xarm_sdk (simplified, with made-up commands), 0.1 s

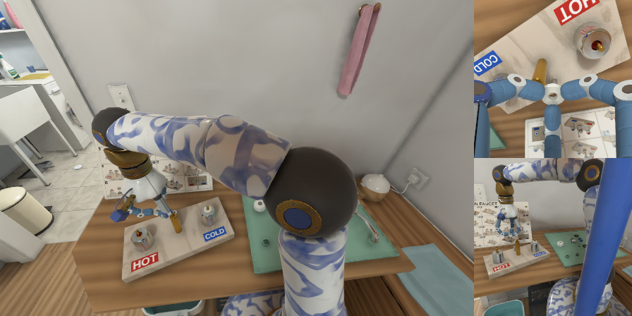R 338 308 160, 1 -1 -100, 70 71 0, 19, tips 0 -18 132, 15 8 133, -15 8 132. Base. Camera 25 139 571, 77 -11 -62, -14 -99 0
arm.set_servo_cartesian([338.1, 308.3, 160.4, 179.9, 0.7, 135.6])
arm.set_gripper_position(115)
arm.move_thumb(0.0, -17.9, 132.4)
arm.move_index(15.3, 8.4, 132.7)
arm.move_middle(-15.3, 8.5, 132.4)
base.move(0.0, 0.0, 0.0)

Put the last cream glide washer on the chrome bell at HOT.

arm.set_servo_cartesian([330.2, 360.2, 147.1, 179.1, 0.1, 136.6])
arm.set_gripper_position(25)
arm.move_thumb(0.0, -15.5, 131.2)
arm.move_index(9.3, 5.8, 128.9)
arm.move_middle(-9.5, 5.5, 128.7)
base.move(-0.2, 0.1, 0.0)
